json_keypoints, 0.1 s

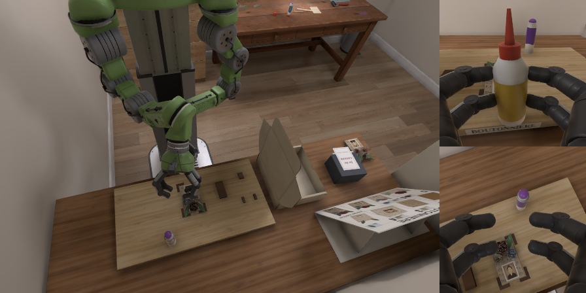R 590 -60 235, 55 -19 -81, -33 -94 0, 35, tips 18 -25 130, 18 25 131, -18 26 131, -18 -25 131. L 415 -24 100, 98 -12 -16, -12 -99 1, 31, tips 19 21 131, 18 -26 130, -18 -25 131, -18 22 131. Base. Camera 879 -49 899, -53 20 -82, 28 96 6
{"right": {"points": [524.3, -37.1, 332.7, 599.0, -34.4, 235.0, 580.9, -86.0, 235.0], "thumb": [18.4, -25.3, 130.5], "index": [18.4, 25.4, 130.8], "middle": [-18.4, 25.6, 130.5], "ring": [-18.4, -25.4, 130.7]}, "left": {"points": [296.9, -10.0, 119.1, 411.5, -49.7, 100.3, 417.6, 1.1, 99.9], "thumb": [18.6, 20.9, 131.5], "index": [18.4, -26.3, 130.0], "middle": [-18.4, -24.6, 130.5], "ring": [-18.4, 22.5, 131.0]}, "base": [0.0, 0.0, 0.000]}

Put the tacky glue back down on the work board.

{"right": {"points": [534.8, -61.0, 385.1, 608.7, -50.6, 287.2, 596.1, -103.8, 287.3], "thumb": [18.4, -24.3, 130.7], "index": [18.4, 25.5, 130.8], "middle": [-18.4, 26.3, 130.8], "ring": [-18.4, -25.9, 130.8]}, "left": {"points": [312.2, -54.5, 120.4, 424.9, -96.1, 102.9, 432.2, -60.1, 102.5], "thumb": [18.4, 10.2, 126.2], "index": [21.4, -13.3, 125.0], "middle": [-15.4, -13.6, 126.6], "ring": [-15.4, 14.4, 127.8]}, "base": [0.0, -0.1, 0.000]}
